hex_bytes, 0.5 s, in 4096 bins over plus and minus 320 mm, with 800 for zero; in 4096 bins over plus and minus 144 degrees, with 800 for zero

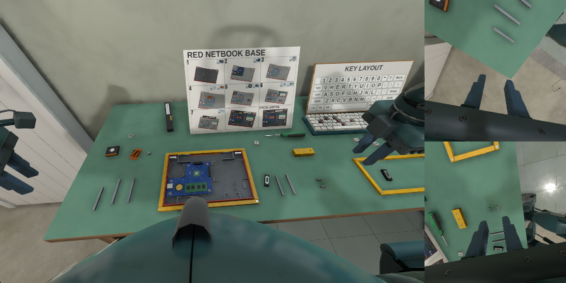R 368 321 246, -1 100 1, 8 1 -100, 25. L -409 331 183, 0 100 0, 40 0 -92, 34. Base. Head -5 48. Camera 1302, 0 74 67, 100 0 0

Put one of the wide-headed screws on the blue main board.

7ED737886800800800C4A800800800800800800B20800800800800800
